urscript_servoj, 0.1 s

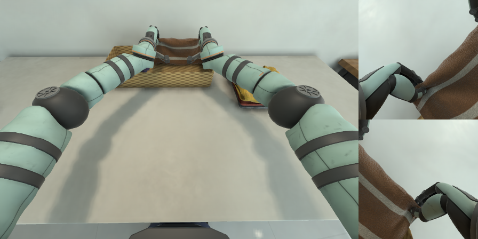R joints 101 29 -73 40 -3 -36 110, 895 -98 128, 80 2 -60, 60 2 80, 3, tips 14 34 103, 17 51 106, 3 50 106. L joints 100 29 -70 41 -5 -34 107, 896 101 131, 80 -4 -60, -60 3 -80, 4, tips 14 -34 103, 18 -50 106, 4 -50 104. Torso joints 98. Base. Head 0 34. Camera 259 0 399, 58 0 -81, 0 -100 0
servoj([1.7563, 0.5008, -1.2790, 0.7046, -0.0537, -0.6368, 1.9233]) # right
rq_move(244) # right
set_thumb([0.014, 0.034, 0.103]) # right
set_index([0.017, 0.051, 0.106]) # right
set_middle([0.003, 0.050, 0.106]) # right
servoj([1.7394, 0.5097, -1.2221, 0.7091, -0.0817, -0.5983, 1.8722]) # left
rq_move(244) # left
set_thumb([0.014, -0.034, 0.103]) # left
set_index([0.018, -0.050, 0.106]) # left
set_middle([0.004, -0.050, 0.104]) # left
set_torso([0.098])
set_base([0.000, 0.000, 0.0000])
set_head([-0.0009, 0.5998])

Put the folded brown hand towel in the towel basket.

servoj([1.7633, 0.5425, -1.3236, 0.7887, 0.0980, -0.6817, 1.8613]) # right
rq_move(255) # right
set_thumb([0.015, 0.046, 0.098]) # right
set_index([0.017, 0.037, 0.101]) # right
set_middle([0.003, 0.043, 0.102]) # right
servoj([1.7479, 0.5537, -1.2839, 0.7897, 0.0700, -0.6425, 1.8264]) # left
rq_move(255) # left
set_thumb([0.015, -0.045, 0.098]) # left
set_index([0.017, -0.037, 0.100]) # left
set_middle([0.003, -0.045, 0.102]) # left
set_head([-0.0009, 0.6014])
